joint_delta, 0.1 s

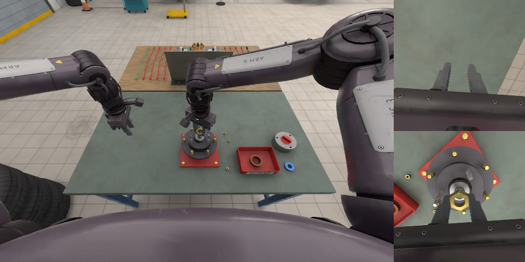R joints 108 9 -118 91 -65 18 -156, 478 -13 179, 0 0 -100, 54 84 -1, 31. L joints 116 52 -126 103 -72 12 -127, 479 288 193, 0 0 -100, -100 -9 0, 30. Torso joints 785. Base. Head 0 55. Camera 129 2 685, 57 0 -82, 0 -100 0

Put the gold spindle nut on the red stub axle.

R486498492495510489498469 B500500500 E501500
